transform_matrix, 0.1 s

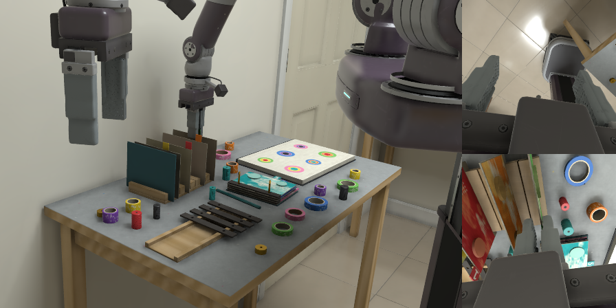R 461 -415 130, 0 0 -100, -46 -89 0, 11. L 466 338 361, 0 0 -100, 0 -100 0, 94. Base. Camera 284 873 515, 6 -95 -32, -99 -8 6
right matrix: 0.890 -0.456 -0.002 0.461 -0.456 -0.890 -0.002 -0.415 -0.001 0.002 -1.000 0.130; gripper: 0.011
left matrix: 1.000 0.000 -0.002 0.466 0.000 -1.000 -0.001 0.338 -0.002 0.001 -1.000 0.361; gripper: 0.094
base: 0.000 0.000 0.000

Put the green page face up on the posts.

right matrix: 0.890 -0.457 -0.002 0.461 -0.457 -0.890 -0.002 -0.416 -0.001 0.002 -1.000 0.130; gripper: 0.000
left matrix: 1.000 0.000 -0.001 0.466 0.000 -1.000 -0.001 0.338 -0.001 0.001 -1.000 0.361
